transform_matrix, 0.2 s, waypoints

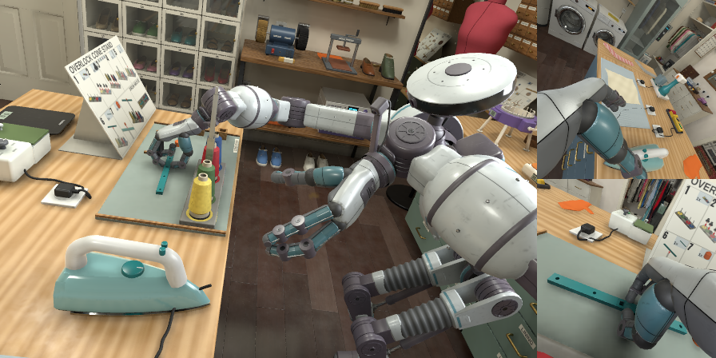R 884 -92 887, 7 19 -98, 100 0 8, 3, tips 24 40 133, 27 73 135, 9 54 80. L 602 434 1163, 89 -13 -43, -4 -97 22, 119, tips 21 14 152, 30 -130 154, 6 -130 154. Base. Camera 684 951 1523, -9 -85 -51, -98 0 18
right matrix: -0.013 0.997 0.075 0.884 0.982 -0.001 0.187 -0.092 0.187 0.076 -0.979 0.887; gripper: 0.003; thumb: 0.024 0.040 0.133; index: 0.027 0.073 0.135; middle: 0.009 0.054 0.080
left matrix: 0.446 -0.036 0.894 0.602 0.185 -0.974 -0.132 0.434 0.876 0.225 -0.427 1.163; gripper: 0.119; thumb: 0.021 0.014 0.152; index: 0.030 -0.130 0.154; middle: 0.006 -0.130 0.154
base: 0.000 0.000 0.000

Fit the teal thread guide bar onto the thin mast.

right matrix: -0.013 0.997 0.075 0.885 0.982 -0.001 0.187 -0.092 0.187 0.076 -0.979 0.902; gripper: 0.000; thumb: 0.025 0.048 0.130; index: 0.028 0.064 0.131; middle: 0.009 0.056 0.078
left matrix: 0.446 -0.036 0.894 0.603 0.185 -0.974 -0.132 0.434 0.876 0.225 -0.428 1.163
